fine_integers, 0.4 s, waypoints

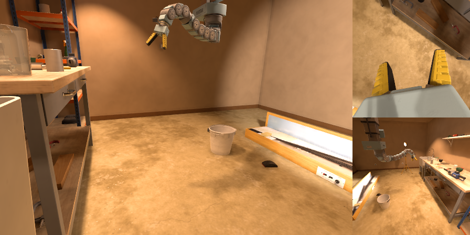R 543 -659 1026, 15 -41 -90, -68 -71 21, 92. Base. Camera 1812 -982 929, -90 34 -27, 34 94 2
54283,-65919,102598,25915,-9771,4114,9191,0,0,0

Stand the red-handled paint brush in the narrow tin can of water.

46299,-70199,108731,24842,-14413,5528,9192,-3,-74,-6
